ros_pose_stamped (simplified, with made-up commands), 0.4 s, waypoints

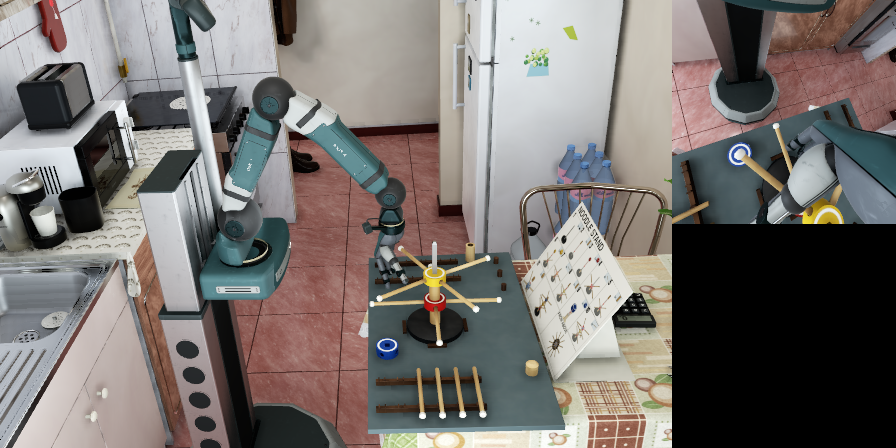R 451 -47 197, 32 -51 -80, -42 68 -60, 70, tips 15 -12 123, 15 102 125, 6 44 74. Base. Camera 531 -1474 1192, -13 86 -50, 99 11 -8
pose: {position: {x: 0.4506, y: -0.0474, z: 0.1972}, orientation: {x: -0.261, y: 0.912, z: -0.305, w: 0.087}}
gripper: {position: 0.0699}
thumb: {thumb_x: 0.0151, thumb_y: -0.0120, thumb_z: 0.1231}
index: {index_x: 0.0152, index_y: 0.1019, index_z: 0.1249}
middle: {middle_x: 0.0064, middle_y: 0.0439, middle_z: 0.0739}
base: {forward: 0.0000, left: 0.0000, turn_left: 0.000}

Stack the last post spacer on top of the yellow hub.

pose: {position: {x: 0.4639, y: -0.0269, z: 0.2229}, orientation: {x: -0.170, y: 0.933, z: -0.312, w: 0.056}}
gripper: {position: 0.0499}
thumb: {thumb_x: 0.0151, thumb_y: 0.0040, thumb_z: 0.1246}
index: {index_x: 0.0151, index_y: 0.0891, index_z: 0.1252}
middle: {middle_x: 0.0065, middle_y: 0.0439, middle_z: 0.0731}
base: {forward: 0.0001, left: 0.0000, turn_left: 0.000}
